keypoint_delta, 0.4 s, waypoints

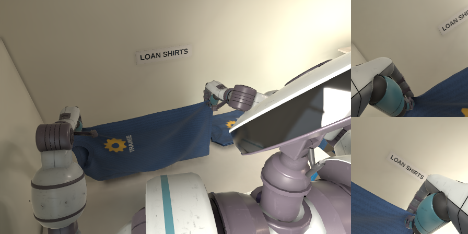R 149 558 827, -15 88 44, -29 -47 84, 0, tips 20 51 151, 25 71 154, 5 70 154. L -391 559 644, -15 88 44, 29 47 -84, 0, tips 20 -53 151, 25 -72 154, 5 -67 153. Base. Camera 959, 0 62 79, 100 1 0

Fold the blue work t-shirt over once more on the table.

R503505495498498502498498502t506530486i504477490m501489495 L502504496500500500500500500t506469485i503524489m502510496 B500500500
